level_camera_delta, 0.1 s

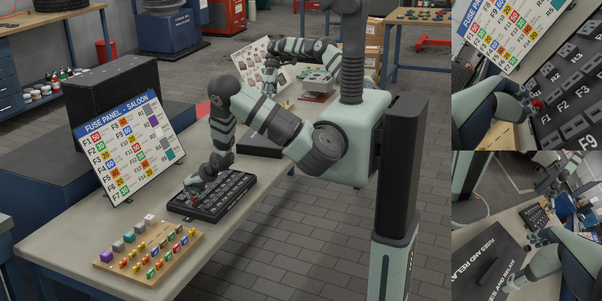R 146 724 1949, 0 100 0, -39 0 -92, 81, tips 13 -10 103, 18 89 104, 3 90 105, -11 90 102. L -158 873 1423, -8 100 5, 91 9 -40, 1, tips 12 -31 104, 22 -44 106, 5 -46 105, -9 -36 47. Base. Camera 920, -3 44 90, 100 6 0

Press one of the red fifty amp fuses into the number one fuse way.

R499500501500500500500 L499498500500500500501t500500500i498499500m501499500r500500500 B500500500
